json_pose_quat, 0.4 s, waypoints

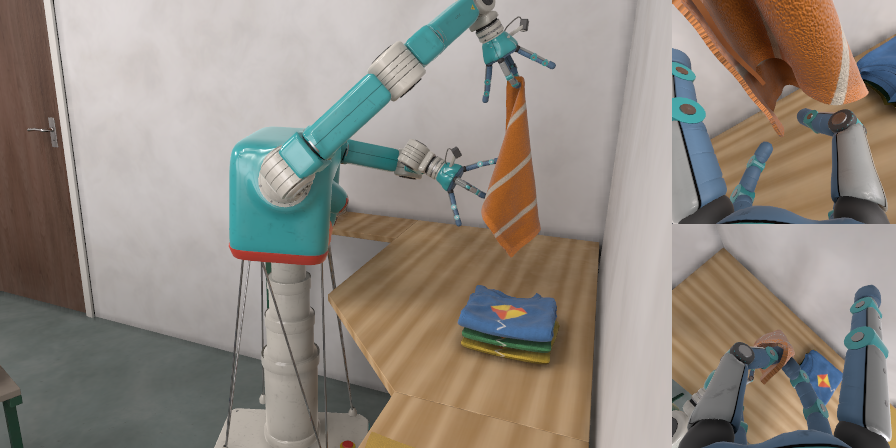R 573 -77 518, 54 7 -84, -30 -92 -26, 0, tips 0 -8 120, 85 0 118, 0 5 119, -83 0 119. L 522 -17 234, 83 -36 -43, -28 -93 24, 40, tips 0 27 123, 96 0 108, 0 -27 123, -96 0 108. Base. Camera 240 -1456 564, -7 96 -28, 100 7 0
{"right": {"position": [0.573, -0.077, 0.518], "rotation": [0.087, -0.942, 0.183, -0.269], "gripper": 0.000, "thumb": [0.000, -0.008, 0.120], "index": [0.085, 0.000, 0.118], "middle": [0.000, 0.005, 0.119], "ring": [-0.083, 0.000, 0.119]}, "left": {"position": [0.522, -0.017, 0.234], "rotation": [0.179, 0.842, -0.060, 0.505], "gripper": 0.040, "thumb": [0.000, 0.027, 0.123], "index": [0.096, 0.000, 0.108], "middle": [0.000, -0.027, 0.123], "ring": [-0.096, 0.000, 0.108]}, "base": [0.000, 0.000, 0.000]}

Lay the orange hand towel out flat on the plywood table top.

{"right": {"thumb": [0.000, 0.009, 0.106], "middle": [0.000, -0.020, 0.097], "ring": [-0.085, 0.000, 0.118]}, "left": {"position": [0.548, -0.021, 0.234], "rotation": [0.178, 0.843, -0.040, 0.506], "thumb": [0.000, 0.026, 0.123], "middle": [0.000, -0.026, 0.123]}}
